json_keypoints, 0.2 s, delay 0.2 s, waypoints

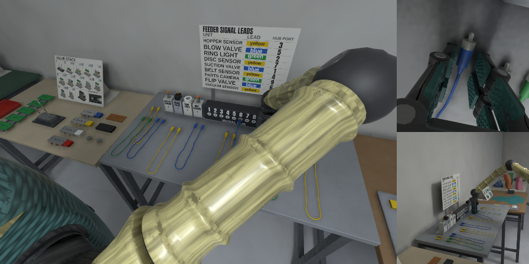R 809 -420 19, 1 1 -100, -6 -100 -1, 25. Base. Camera 114 -407 722, 64 30 -70, 37 -93 -7
{"arm": {"points": [808.8, -420.9, 139.5, 810.8, -397.3, 19.7, 808.1, -442.5, 19.3]}, "base": [0.0, 0.0, 0.000]}

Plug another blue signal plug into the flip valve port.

{"arm": {"points": [812.3, -430.2, 159.5, 813.7, -419.2, 39.6, 812.5, -439.2, 39.4]}, "base": [0.2, 0.0, 0.000]}
